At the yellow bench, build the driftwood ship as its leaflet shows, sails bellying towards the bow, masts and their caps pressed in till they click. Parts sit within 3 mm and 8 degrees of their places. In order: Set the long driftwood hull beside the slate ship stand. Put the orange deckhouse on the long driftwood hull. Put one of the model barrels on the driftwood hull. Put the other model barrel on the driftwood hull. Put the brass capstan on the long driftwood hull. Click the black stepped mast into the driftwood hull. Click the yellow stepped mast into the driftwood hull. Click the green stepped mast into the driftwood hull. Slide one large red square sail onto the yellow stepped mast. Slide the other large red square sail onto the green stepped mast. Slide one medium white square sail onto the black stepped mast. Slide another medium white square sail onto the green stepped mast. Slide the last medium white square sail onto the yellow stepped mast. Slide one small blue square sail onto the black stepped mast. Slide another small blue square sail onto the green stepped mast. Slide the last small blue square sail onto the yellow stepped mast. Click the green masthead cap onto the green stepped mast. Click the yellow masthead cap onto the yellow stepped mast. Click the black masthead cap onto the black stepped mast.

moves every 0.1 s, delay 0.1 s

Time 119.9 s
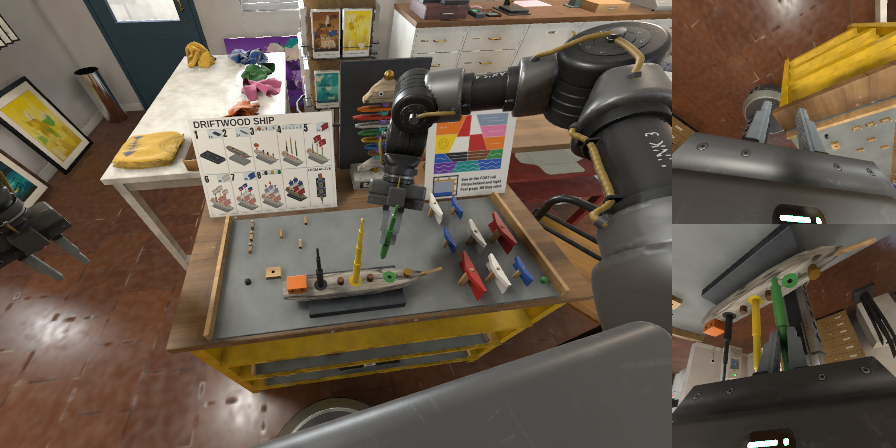C550 R532617336485579441597500475011e589536345 L371617322512599492555500583035e359529269

R509507488491511503500
R504509494495506502500
R501509498498503501500
R501506499
R501504500
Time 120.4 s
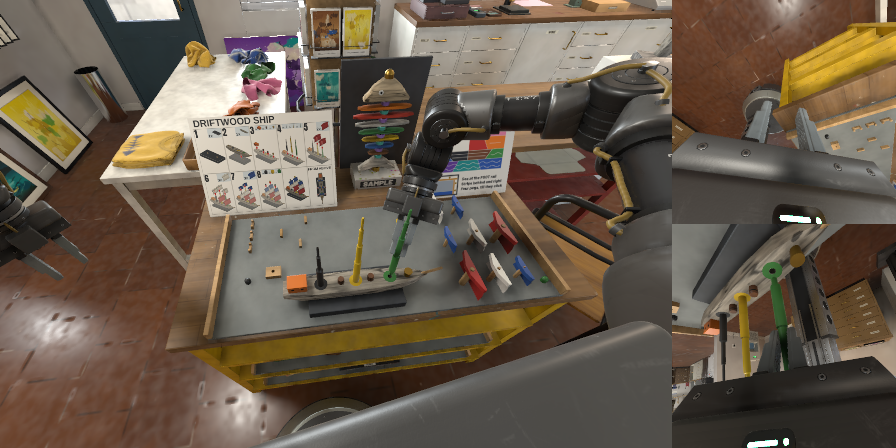C550 R536620331472571435592500461011e603545341 L371617322512599492555500583035e359529269

hold
hold
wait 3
R499501500
R499503500
R498505500
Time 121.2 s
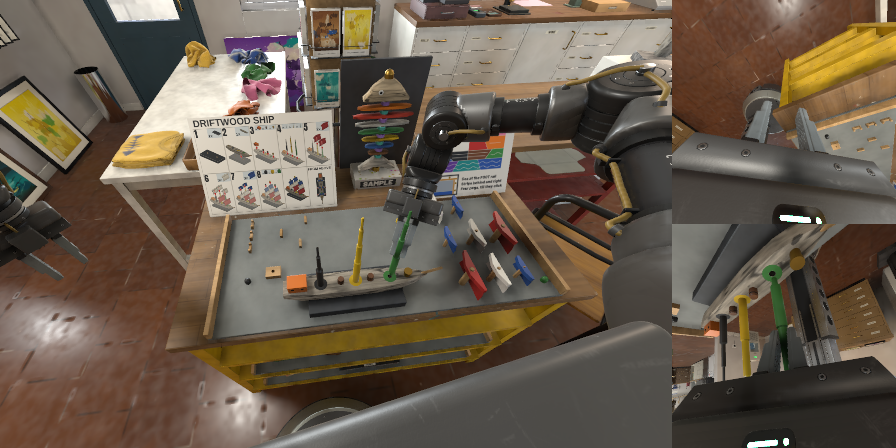C550 R536621332472571435592500461011e603545341 L371617322511599492555500583035e359529269

R499506500
R500506500
R501506500
R500506500
R500506500
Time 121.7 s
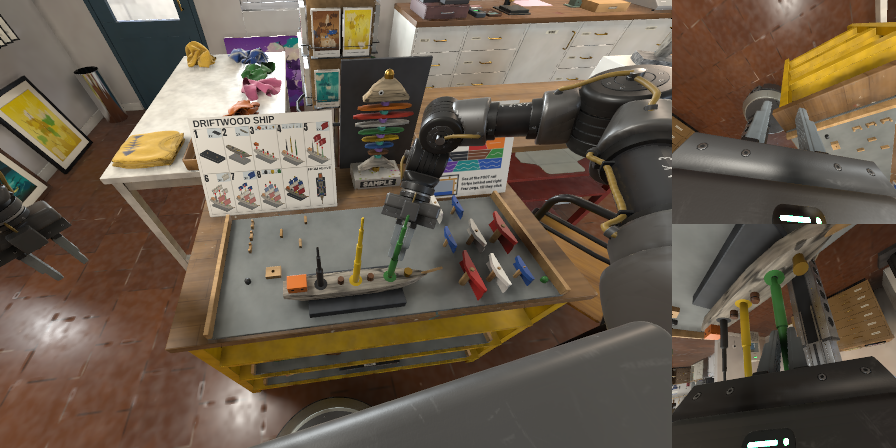C550 R535624332472571435592500461011e602547342 L371617322511599492555500583035e359529269

R500506500
R500506500
R500506500
R500506500
R500506500
